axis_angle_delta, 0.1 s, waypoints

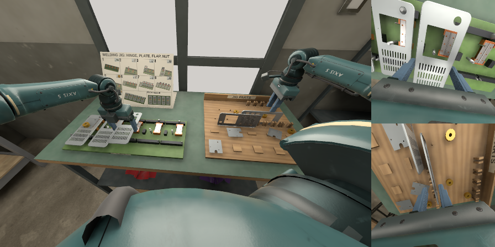R 344 -587 126, 1 0 -100, 87 -49 1, 27. L 555 54 71, 0 0 -100, -50 -87 0, 85. Base. Head -25 46. Camera 102 -34 483, 63 -30 -72, -43 -90 0

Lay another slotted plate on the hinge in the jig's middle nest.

right position: 0.0 -0.1 0.0; rotation: 0.47 -0.08 0.88 0.4
left position: 0.0 -0.1 -0.9; rotation: -0.15 -0.73 -0.66 0.3; gripper: 7.4
base: 0.0 0.0 0.0
head: 0.2 0.0
